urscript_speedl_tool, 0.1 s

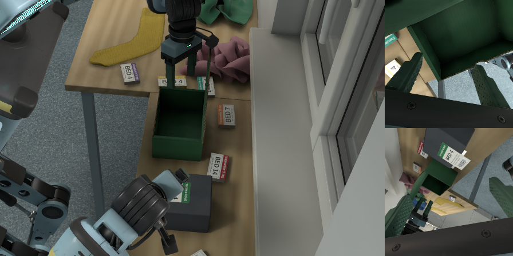R -11 834 624, 14 73 67, -74 53 -42, 110. L 26 912 1070, 3 99 -12, -64 -7 -77, 72. Base. Camera 1070, 4 72 69, 100 -6 0

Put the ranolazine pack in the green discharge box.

speedl(in_tool([0.000, 0.000, 0.000, 0.00, 0.00, 0.00]), a=5) # right
rq_move(0) # right
speedl(in_tool([-0.125, -0.173, 0.050, -0.09, 0.12, 0.73]), a=5) # left
rq_move(88) # left
set_base([0.000, 0.000, 0.00])
